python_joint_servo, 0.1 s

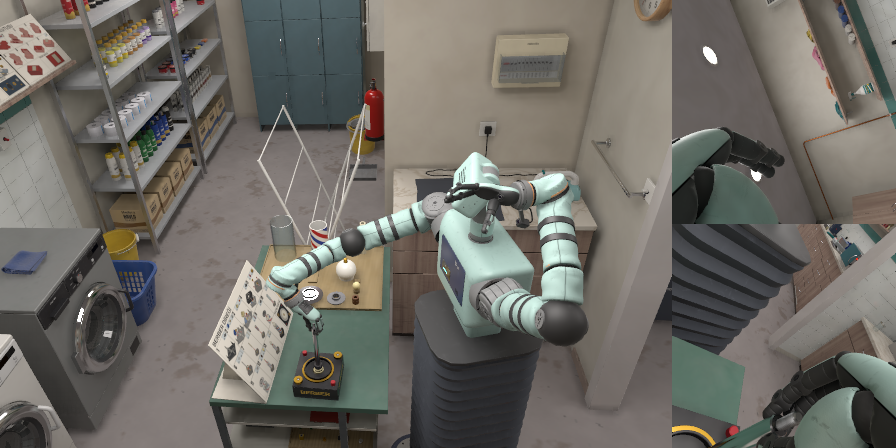R joints 67 21 -46 51 140 -126 -52, 487 -64 1113, 0 -1 -100, -73 69 -1, 8, tips 12 29 104, 21 51 105, 6 48 105. L joints 160 93 -54 126 138 -132 52, 157 259 1711, 81 54 -21, -58 69 -44, 81, tips 13 10 103, 18 -89 104, 3 -90 105. Torso joints 445. Base. Camera 548 1127 2340, -11 -81 -57, -98 17 -6
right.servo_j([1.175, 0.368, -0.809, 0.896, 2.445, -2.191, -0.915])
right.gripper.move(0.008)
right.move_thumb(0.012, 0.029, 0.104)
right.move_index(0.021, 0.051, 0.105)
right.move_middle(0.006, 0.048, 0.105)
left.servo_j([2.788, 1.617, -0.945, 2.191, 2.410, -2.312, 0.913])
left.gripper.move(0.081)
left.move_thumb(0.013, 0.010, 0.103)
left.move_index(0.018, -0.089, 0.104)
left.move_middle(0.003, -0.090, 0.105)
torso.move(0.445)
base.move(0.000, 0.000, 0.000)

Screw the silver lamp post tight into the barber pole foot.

right.servo_j([1.037, 0.499, -0.756, 1.202, 2.201, -1.814, -0.636])
right.gripper.move(0.000)
right.move_thumb(0.014, 0.044, 0.099)
right.move_index(0.019, 0.043, 0.103)
right.move_middle(0.005, 0.042, 0.102)
left.servo_j([2.790, 1.618, -0.945, 2.191, 2.412, -2.314, 0.913])
